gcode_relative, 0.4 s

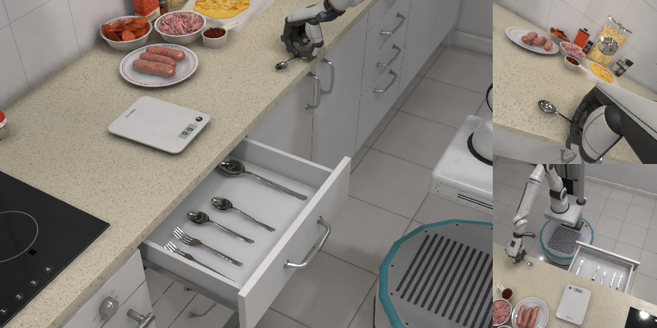R 672 -16 898, 5 10 -99, 98 -19 3, 0, tips 25 54 153, 27 76 156, 9 62 100, -14 58 89, -30 57 81. Camera -112 1458 1941, 42 -63 -66, -85 -53 -3

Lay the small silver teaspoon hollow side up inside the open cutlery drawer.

G91 G1 X0.0 Y-0.4 Z30.8 A0.0 B0.0 C0.0 S0.2
